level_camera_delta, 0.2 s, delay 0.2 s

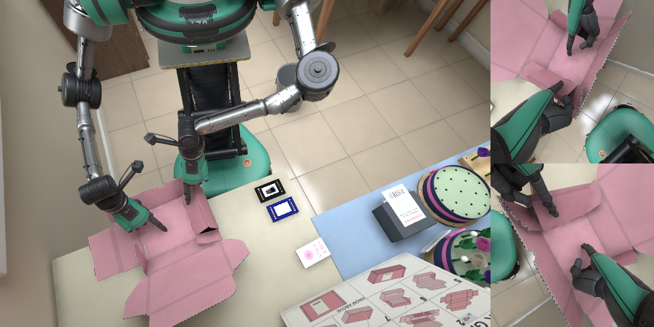R -324 814 228, -35 88 30, 69 47 -56, 0, tips 30 83 87, 27 145 94, 5 41 64, -10 38 58, -24 37 55. L -155 785 350, 0 89 45, 4 -45 89, 0, tips 30 -83 88, 27 -146 95, 5 -40 63, -9 -38 58, -21 -37 54. Base. Camera 1605, 1 90 43, 100 -1 0

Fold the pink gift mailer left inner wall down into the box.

R496509504505501507501t500500500i495490511m500500500r500499500l500500500 L503500501503498498501t500500499i492494490m500500500r500500500l500500500 B500500500
